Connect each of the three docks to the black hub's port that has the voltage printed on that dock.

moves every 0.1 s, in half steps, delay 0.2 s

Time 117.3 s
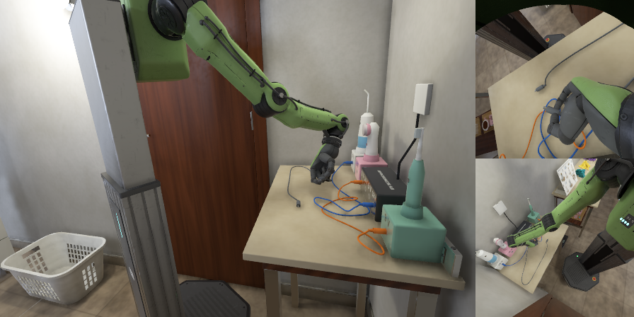C516 R565581429489543410456579543002t518535606i518558607m507545563r490543555e524514436

R520496510485568448500
R522496513487568448500
R520500510487570450500
R520502510489568452500
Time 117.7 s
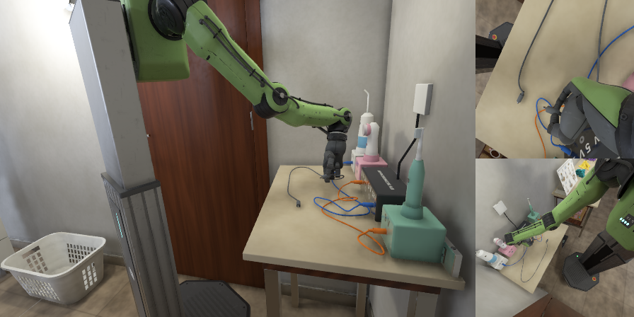C516 R569580432463542417513591540002t518535606i518558607m507545563r490543555e524515433

R518502510493562458500
R516502510495552466500
R512502508499536476500
R508502506500522484500
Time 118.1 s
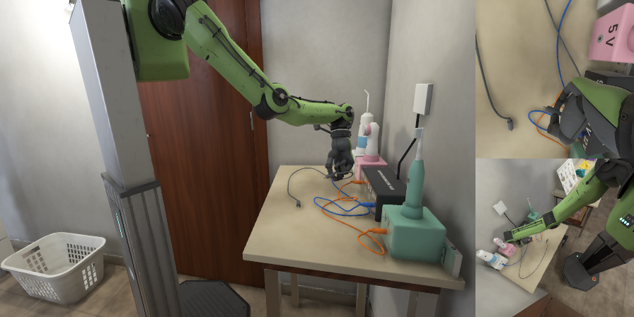C516 R572580435443553438557581516002t518535606i518558607m507545563r490543555e524516430

R504500504500510492500
R502500500
hold
hold
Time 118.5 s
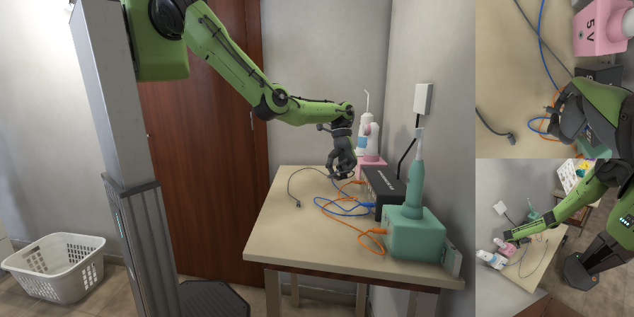C516 R574581436440559446566574507002t518535606i518558607m507545563r490543555e524516429

B500500502
B500500514
B500500530
R500500504 B500500539
B500500534
